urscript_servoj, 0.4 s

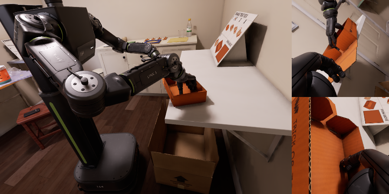R joints 53 40 -65 94 52 -51 -9, 581 -132 831, 24 -15 -96, 58 81 2, 81, tips 13 -12 102, 20 91 104, 5 89 105, -8 34 55, -18 32 50. L joints 23 51 -41 106 84 -34 -48, 493 138 825, 31 -29 -90, -36 84 -40, 41, tips 13 -13 105, 20 -66 105, 5 -66 105, -8 -34 56, -18 -33 50. Torso joints 691. Base. Camera 461 -683 1169, -11 85 -52, 99 5 -13
servoj([0.9192, 0.7067, -1.1279, 1.6480, 0.9044, -0.8980, -0.1510]) # right
rq_move(0) # right
set_thumb([0.013, -0.012, 0.102]) # right
set_index([0.020, 0.091, 0.104]) # right
set_middle([0.005, 0.089, 0.105]) # right
set_ring([-0.008, 0.034, 0.055]) # right
set_little([-0.018, 0.032, 0.050]) # right
servoj([0.3941, 0.8856, -0.7089, 1.8562, 1.4711, -0.6012, -0.8292]) # left
rq_move(127) # left
set_thumb([0.013, -0.013, 0.105]) # left
set_index([0.020, -0.066, 0.105]) # left
set_middle([0.005, -0.066, 0.105]) # left
set_ring([-0.008, -0.034, 0.056]) # left
set_little([-0.018, -0.033, 0.050]) # left
set_torso([0.691])
set_base([0.000, 0.000, 0.0000])

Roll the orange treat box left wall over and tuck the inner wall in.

servoj([0.9065, 0.7053, -1.1320, 1.6267, 0.9126, -0.8697, -0.1725]) # right
rq_move(20) # right
set_thumb([0.015, -0.005, 0.103]) # right
set_index([0.022, 0.093, 0.102]) # right
set_middle([0.005, 0.086, 0.106]) # right
servoj([0.2900, 0.8138, -0.6647, 1.7352, 1.6791, -0.5407, -1.1499]) # left
rq_move(125) # left
set_ring([-0.009, -0.034, 0.056]) # left
set_little([-0.018, -0.034, 0.050]) # left
set_torso([0.690])
